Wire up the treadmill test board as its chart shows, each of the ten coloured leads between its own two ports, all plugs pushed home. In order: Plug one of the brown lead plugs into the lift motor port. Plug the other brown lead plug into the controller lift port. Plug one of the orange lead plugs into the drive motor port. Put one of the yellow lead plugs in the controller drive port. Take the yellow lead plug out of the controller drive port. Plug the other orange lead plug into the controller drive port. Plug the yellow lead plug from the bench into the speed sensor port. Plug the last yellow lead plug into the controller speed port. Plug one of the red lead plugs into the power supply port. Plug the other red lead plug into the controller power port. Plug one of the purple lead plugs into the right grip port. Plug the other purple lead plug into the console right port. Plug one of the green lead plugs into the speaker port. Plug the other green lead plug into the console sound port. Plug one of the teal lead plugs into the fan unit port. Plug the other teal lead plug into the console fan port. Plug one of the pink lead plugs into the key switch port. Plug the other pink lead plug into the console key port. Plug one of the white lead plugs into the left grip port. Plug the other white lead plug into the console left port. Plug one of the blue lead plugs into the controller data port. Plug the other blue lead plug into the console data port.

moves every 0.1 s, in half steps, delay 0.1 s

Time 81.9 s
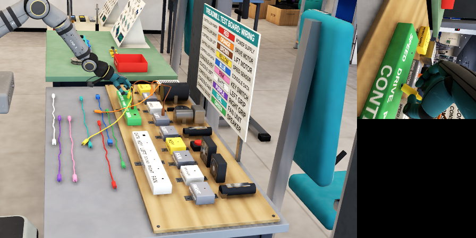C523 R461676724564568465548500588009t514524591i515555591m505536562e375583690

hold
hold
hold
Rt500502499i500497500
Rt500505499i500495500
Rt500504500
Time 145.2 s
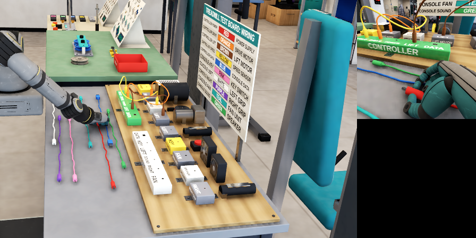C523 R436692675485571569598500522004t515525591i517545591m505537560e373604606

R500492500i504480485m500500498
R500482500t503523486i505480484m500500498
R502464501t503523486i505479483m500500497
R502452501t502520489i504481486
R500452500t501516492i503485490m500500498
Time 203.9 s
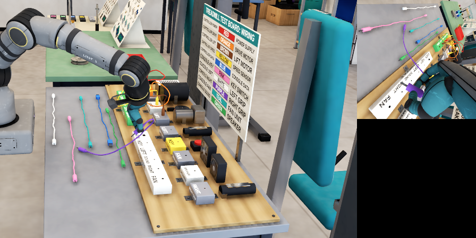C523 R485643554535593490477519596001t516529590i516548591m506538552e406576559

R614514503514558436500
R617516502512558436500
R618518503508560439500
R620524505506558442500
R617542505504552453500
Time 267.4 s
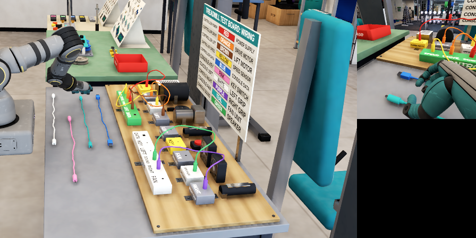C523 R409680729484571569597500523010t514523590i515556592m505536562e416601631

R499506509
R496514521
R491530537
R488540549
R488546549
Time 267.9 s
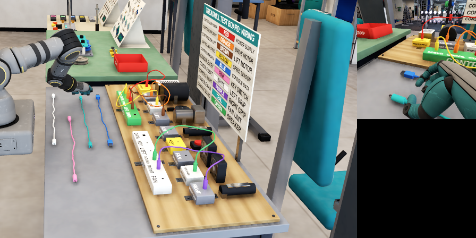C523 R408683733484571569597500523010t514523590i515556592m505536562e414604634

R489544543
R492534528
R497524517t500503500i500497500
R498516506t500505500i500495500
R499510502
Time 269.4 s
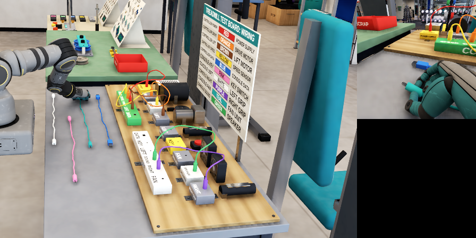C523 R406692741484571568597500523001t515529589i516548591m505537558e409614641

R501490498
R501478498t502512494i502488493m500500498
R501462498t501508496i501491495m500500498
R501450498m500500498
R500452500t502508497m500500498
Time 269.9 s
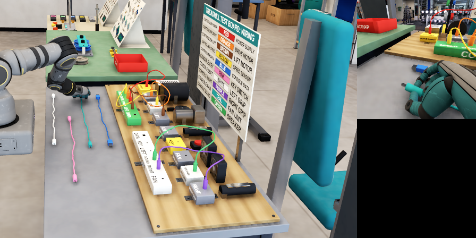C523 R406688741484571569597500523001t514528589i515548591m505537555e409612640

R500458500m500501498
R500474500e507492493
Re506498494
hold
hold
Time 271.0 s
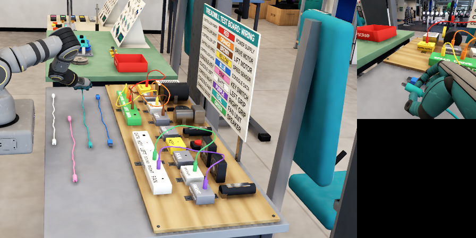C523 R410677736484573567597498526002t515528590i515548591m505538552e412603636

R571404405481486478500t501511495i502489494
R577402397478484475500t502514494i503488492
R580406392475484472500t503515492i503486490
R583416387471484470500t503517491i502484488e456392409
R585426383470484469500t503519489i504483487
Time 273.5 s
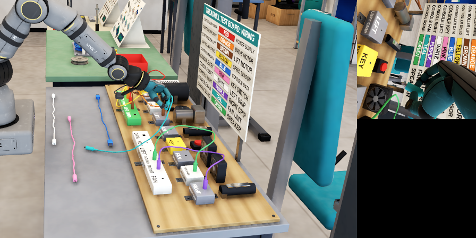C523 R505645609566566464551495586001t515529589i516548591m505538552e403564583

R587544387483492489500
R577564407490496494500
R561590437e555596442
R546608465
R527610491
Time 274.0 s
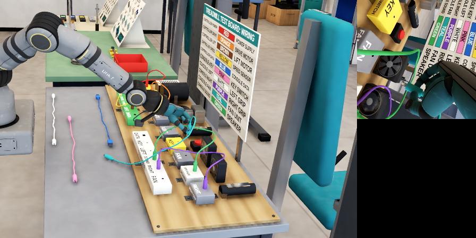C523 R521655590572557461547501588001t515529589i516548591m505538552e415580569

R512600507
R500576523
R490552531t504517490i504483487
R487526536t502515492i503484491
R485510538t501511495i502488494m500500499
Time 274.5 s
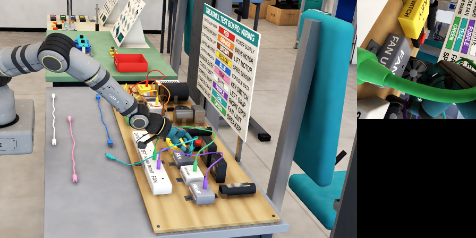C523 R524674591572557461547501588001t515529589i516548591m505538552e423593568

R488500530t501510496i502489495
R491496522
Rm500500501
hold
hold
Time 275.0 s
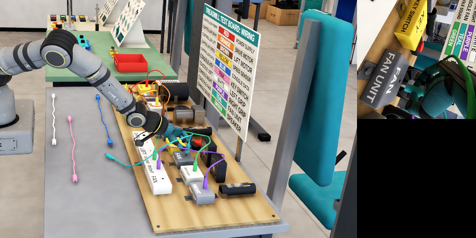C523 R522674596572557461547501588002t514529590i517548592m505538552e423592572

hold
hold
hold
R499502502
hold
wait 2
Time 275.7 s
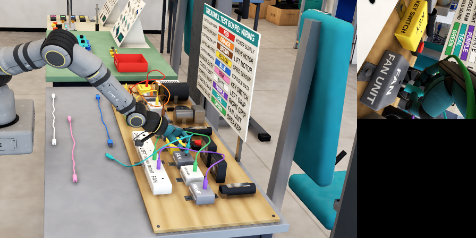C523 R522675597572557461547501588002t514529590i517548592m505538553e423592572

hold
R502500504
R504504505503500499500
R501508506
R499510502
R496506500
R494506498
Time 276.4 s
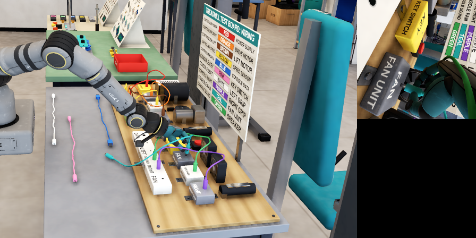C523 R522676598572558462547500588002t514529590i517548592m505538553e424593572

R494504498t503512494i501487492
Rt503515492i502485490
Rt503517491i502483488
Rt504519489i504482486
Rt504520488i505480485
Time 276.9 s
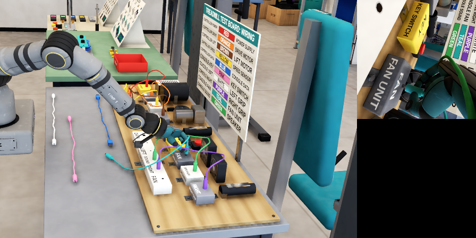C523 R521676597572557462547499588001t514529590i515548592m505538553e424593572

Rt504521487i505479484
hold
hold
R498508499
R496514500
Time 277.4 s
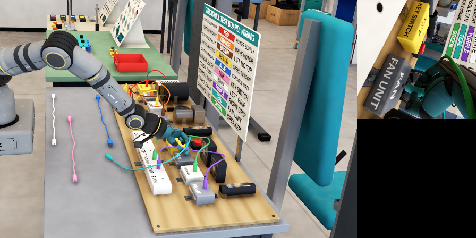C523 R521676597572557462547499588001t514529590i515548592m505538553e424593572

R496522500
R496526500
R497526498
R497520498
R499510497
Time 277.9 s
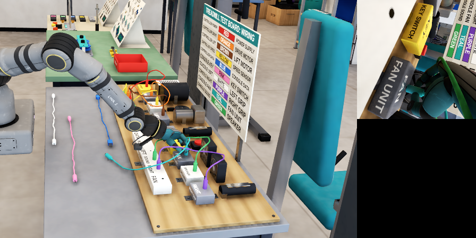C523 R521679598573557462547499588001t512529590i515548592m505538553e424594572

R499502497
R499500497
hold
hold
hold
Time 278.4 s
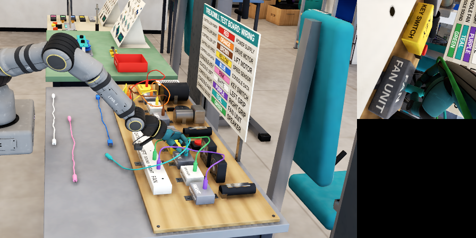C523 R521678597572558462547499588001t513529590i515548592m505538553e424594572

R498500499t502511494i502488493
R498498499t499500500i500499500
Rt500499500i499500500e497500493
R497498498t500498500i499501500
R493494500t500498499i499501499
R487488506t500498499i500502499
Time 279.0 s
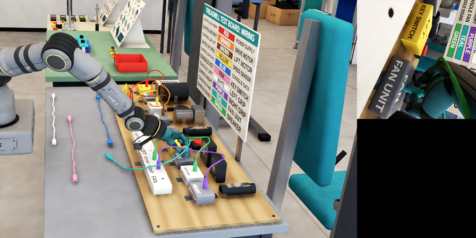C523 R521678597572558462547500588004t513527590i515550593m505538553e424594571

R474478515t500493500i499508498m500499504
R461466520t501495501m500498506
R451452526t501498501i499505500m500498506
R448440526i500501500m500500505
R454418521m500501504
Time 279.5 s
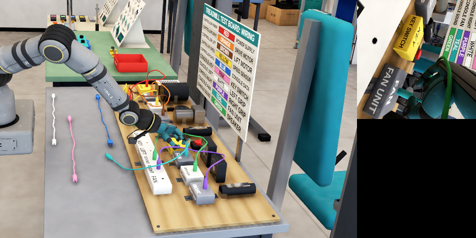C523 R516674600572558462547500588013t513521590i514557591m505536557e421587573

R459398512i500499500
R453384499
R444384491m500500501
R444406488e414428505
R451434488e431450501
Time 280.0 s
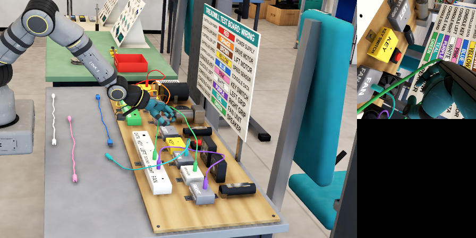C523 R505653602572557462547499588012t514522591i514557591m505537562e408569576

R469464492
R484480499
hold
R497492508
Ri500502501
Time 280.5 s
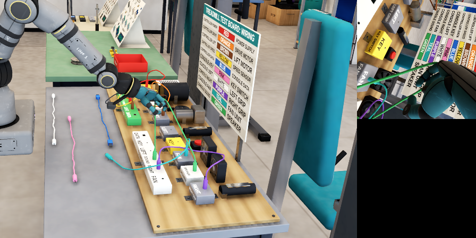C523 R499645600572557461548500588011t514522591i514556591m505536562e399563576

hold
hold
hold
hold
Ri499502500m500501501
Ri499502499
hold
hold
Rm500500501
hold
Ri499501500
hold
hold
Ri499500501
hold
hold
hold
Rm500501500
hold
Ri500501499
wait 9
Ri499501501
Rm500500501
hold
Ri499501500
hold
hold
hold
hold
hold
hold
Ri499501499
hold
Rm500501500
hold
hold
hold
hold
hold
hold
hold
Ri499501501m501500501
hold
hold
hold
Rm500501500
hold
Ri500501499m499501500
hold
hold
Rm500500501
hold
hold
hold
Ri499501501
hold
hold
hold
hold
hold
hold
hold
Ri499501499
hold
hold
hold
hold
Rm501500500
hold
hold
Ri499501501
R496492507502500504500t501501500i500499500m499500500
R489492507503502511500t501504499i501497499m499500499
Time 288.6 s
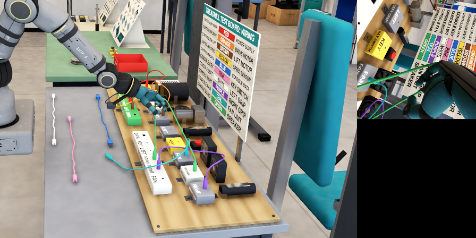C523 R498645600572557461547500588011t514522591i514557591m506536562e399563576

R478490505504506524500t500501500i500499500m499500500
R462490504508512540500
R446490504513518555500i499502501m500501501
R432488502518522566500t500499500
R425490503525528570500
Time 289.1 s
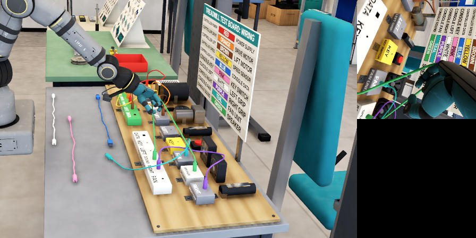C523 R493646599557571459552508585009t514524590i515554591m505536562e395559580

R418498503529530570500i499502500m501501501
R417514500536534567500
R420534499544534561500i499503500
R430554499551536554500
R443572497557534548500m499499500
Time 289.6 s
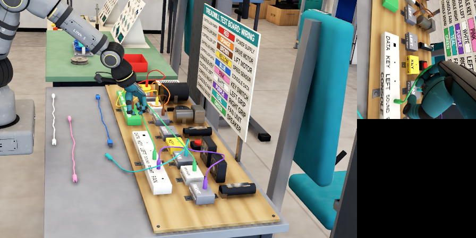C523 R478648597512593466563519576010t514523590i514555592m506537563e392558583

R457580494563530542500
R469582490570528539500
R479578489574524537500i500499500
R484572488574522537500
R486566489569518534500i500498500
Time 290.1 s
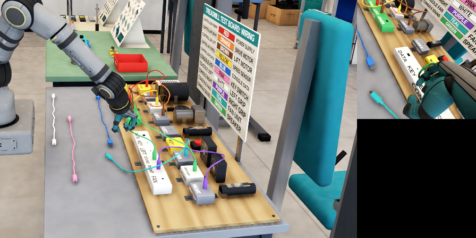C523 R465665597473595515575511566011t514523590i514558592m505536563e401568567

R485564490562514529500
R484560492549510524500
R486552496533506516500
R489538498518504509500
R494520498
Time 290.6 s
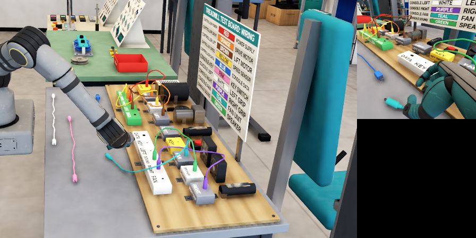C523 R462678596459573554580501560010t514523590i514556592m505536563e409588551

hold
hold
hold
hold
hold
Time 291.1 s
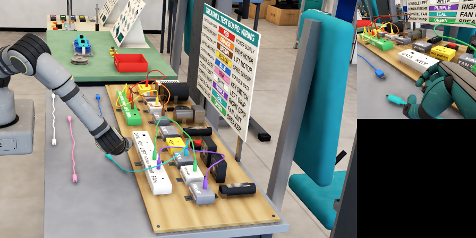C523 R461680596458571557580500559010t514523590i514556592m505536563e409591549

hold
hold
hold
hold
hold
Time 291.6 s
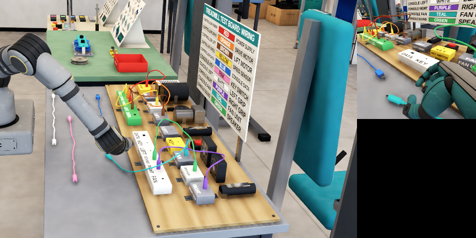C523 R461680596458571557580500560010t514523590i514556592m505536563e409591549

R495506508
R487516518
R475530532500502500500
R469540542500504500500
R468546544
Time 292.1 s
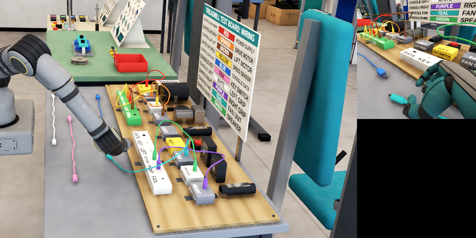C523 R459682599458571557580500559010t514523590i514556592m505536563e409591549

R472546537500504500500
R481536526
R488526516t500502500i500497500
R495516508t501504500i501495500
R498510503i501495500
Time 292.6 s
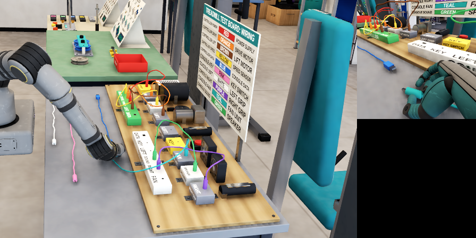C523 R454691606460571558582500557010t514523590i514556592m505536563e410596547

Rt500503500i501494500
Ri501495500
Rt500502500i501494500
Rt500502498i500496497m500501500
Rt501510494i502489492m500501498
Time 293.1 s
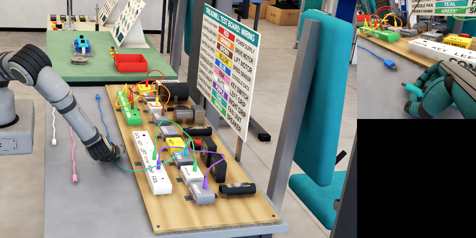C523 R454692606460571558582500557003t515527591i516549593m505536561e410597547

R500502500t502518488i503483486m501500497
Ri503484488
Rt502515493i502486492m500500497
hold
Rm500500497
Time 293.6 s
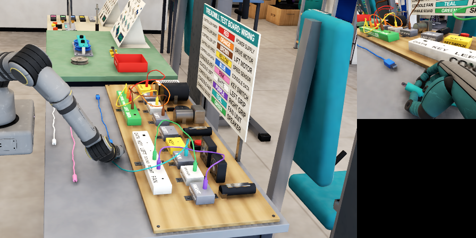C523 R454692606460571558582500557001t515529589i516547590m506537558e410597547

R500490500t501510495i502489494
R500480500t501509496i502491495m500500498
R500462500m500500498
R500452500
R500452500
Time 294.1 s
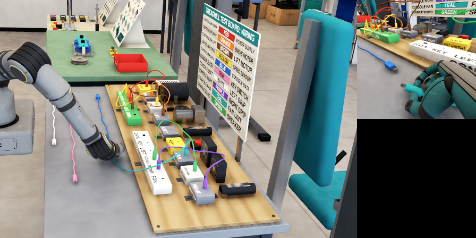C523 R454689606460571558582500557001t514528590i517548592m505537554e409595547

R500462500t502509496m500501499
R502476501
hold
hold
hold
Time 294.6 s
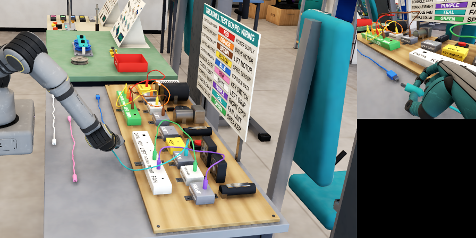C523 R454682606460571558582500557002t515528590i517548592m505538553e407589548

hold
R502488497495498497500
R504474493488496490500
R509452489472492480500
R511436486460488470500
R518422483449484461500t503510495i501489494
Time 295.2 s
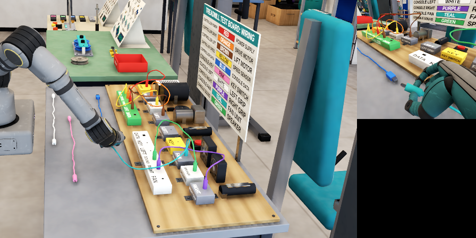C523 R454679605462576553581500559002t515528590i517548592m505538553e405584550

R523416482441482456500t503513494i501487492
R537416483438480452500t503515492i503486491
R553418484437480451500t502517491i503484490
R573422482437478451500t502516492i503485490
R589422478438478452500t501511495i502489493m500500499
